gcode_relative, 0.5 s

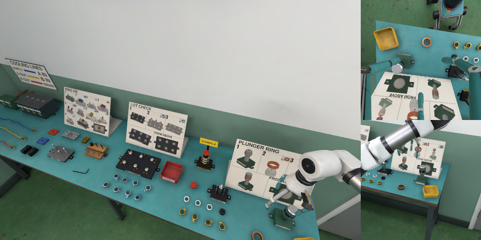R 464 -403 244, 0 1 -100, 62 79 1, 119, tips 0 -65 200, 57 33 200, -57 33 200. Base. Camera 140 -5 1012, 72 5 -69, 6 -100 -1

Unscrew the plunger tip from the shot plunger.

G91 G1 X10.0 Y-69.3 Z-48.1 A0.1 B0.1 C-24.1 S76.1
M100 (thumb) 0.0 19.6 0.0
M100 (index) -15.9 -9.0 -0.1
M100 (middle) 16.3 -9.0 -0.1
